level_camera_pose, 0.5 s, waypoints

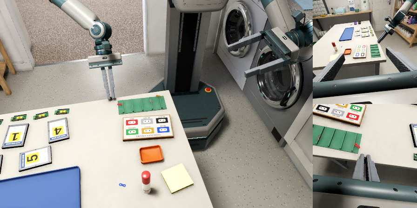R -178 719 737, 14 79 -60, -98 0 -22, 7. L 283 504 692, -93 31 -19, -21 -4 98, 128. Camera 736, 1 72 69, 100 -1 0
R455680434514579440402500478007 L571626423407531481479496598128

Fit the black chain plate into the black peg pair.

R455680435514579440402500478017
